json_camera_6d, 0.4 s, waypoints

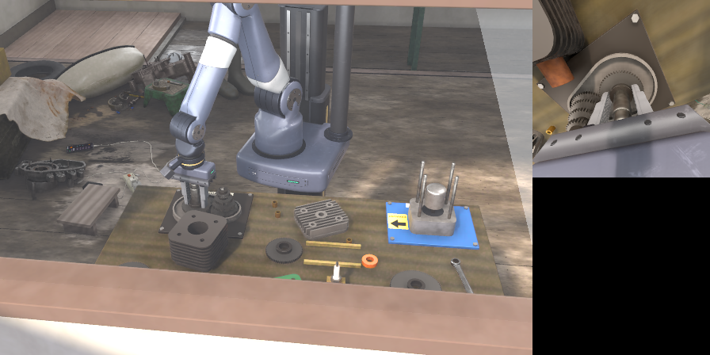R -187 62 1546, 2 83 56, -93 -19 31, 39. Base. Camera 961, -2 -83 -56
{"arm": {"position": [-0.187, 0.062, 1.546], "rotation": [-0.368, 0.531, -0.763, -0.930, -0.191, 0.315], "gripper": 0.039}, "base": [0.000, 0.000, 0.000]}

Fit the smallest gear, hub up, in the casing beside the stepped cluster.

{"arm": {"position": [-0.187, 0.070, 1.552], "rotation": [-0.368, 0.529, -0.764, -0.930, -0.193, 0.314], "gripper": 0.030}, "base": [0.000, 0.000, 0.000]}
